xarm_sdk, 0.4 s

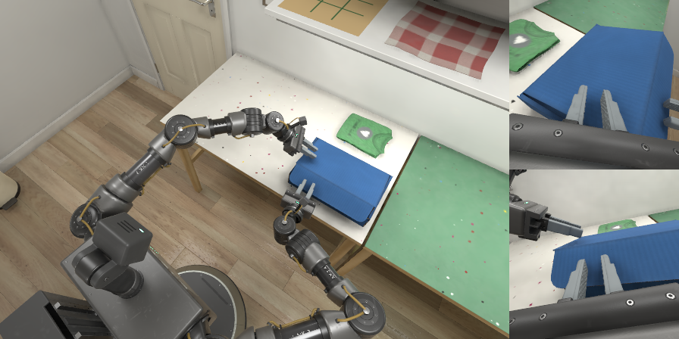R 650 -128 142, 96 23 -17, 23 -97 0, 22. L 770 -61 154, 37 -74 -57, -89 -45 0, 22. Base. Camera 172 -312 1060, 37 35 -86, 67 -75 -1
right.set_servo_cartesian([650.0, -128.1, 141.8, -180.0, -80.1, 13.5])
right.set_gripper_position(173)
left.set_servo_cartesian([770.4, -61.4, 154.1, 179.6, -55.2, -63.0])
left.set_gripper_position(173)
base.move(0.0, 0.0, 0.0)

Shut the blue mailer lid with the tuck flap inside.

right.set_servo_cartesian([660.7, -127.5, 130.8, -179.8, -80.1, 13.4])
left.set_servo_cartesian([770.6, -61.7, 154.1, 179.6, -55.2, -63.1])
